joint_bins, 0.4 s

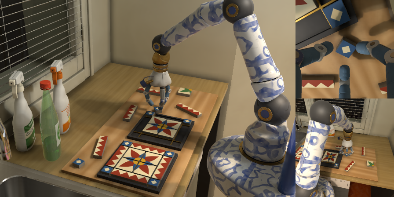R joints 8 24 6 105 -4 51 42, 503 -23 50, 0 0 -100, 75 -67 0, 40, tips 0 -28 147, 24 14 146, -25 14 146. Torso joints 526. Base. Camera -154 1077 725, 48 -75 -45, -83 -56 4

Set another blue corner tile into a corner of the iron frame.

127 132 127 130 127 122 128 72 128 128 128 128 128 128 128 128 128 128 128 128 128
